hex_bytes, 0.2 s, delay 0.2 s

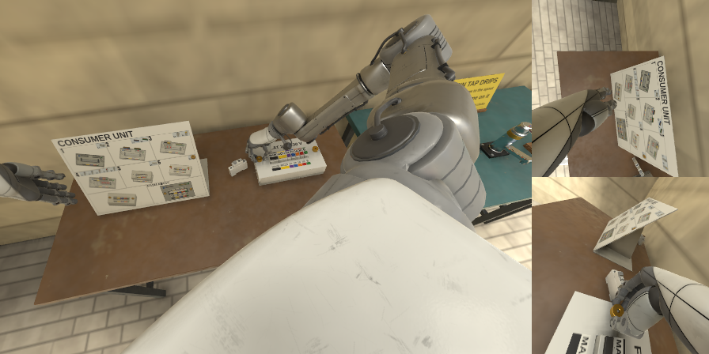R -26 683 512, 1 100 -1, -100 1 8, 17, tips 16 32 134, 27 66 136, 7 67 135, -11 46 60. L -448 405 284, 54 45 71, 53 -84 13, 40, tips 30 -104 101, 29 -155 104, 5 -166 111, -19 -156 105. Base. Head -43 58. Camera 760, 0 85 52, 100 0 0

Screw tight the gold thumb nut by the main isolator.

8078028007FF803D15FCB8008008008008008008008008008008008008008008008008008009D8800800800800800800800800800800800800800800800800800
